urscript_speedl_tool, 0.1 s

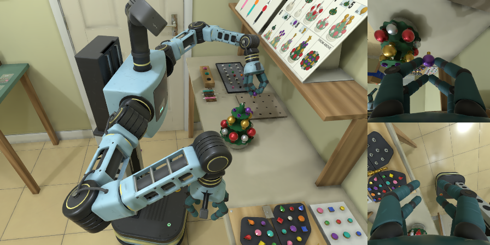R 56 596 339, 0 100 0, -98 0 19, 32, tips 19 -24 131, 19 24 131, -19 23 131, -19 -24 131. L 327 609 912, 18 80 -57, 96 0 29, 19, tips 19 17 130, 19 -18 131, -19 -6 127, -19 6 127. Base. Camera 1601, 0 65 76, 100 0 0

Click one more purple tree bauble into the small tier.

speedl(in_tool([0.000, 0.000, 0.000, 0.00, 0.00, 0.00]), a=5) # right
rq_move(183) # right
set_thumb([0.000, 0.000, 0.000]) # right
set_index([0.000, 0.000, 0.000]) # right
set_middle([0.000, 0.000, 0.000]) # right
set_ring([0.000, 0.000, 0.000]) # right
speedl(in_tool([-0.220, -0.123, 0.027, 0.54, 0.01, 0.71]), a=5) # left
rq_move(245) # left
set_thumb([0.000, 0.000, 0.000]) # left
set_index([0.000, 0.000, 0.000]) # left
set_middle([0.000, 0.000, 0.000]) # left
set_ring([0.000, 0.000, 0.000]) # left
set_base([0.000, 0.000, 0.00])
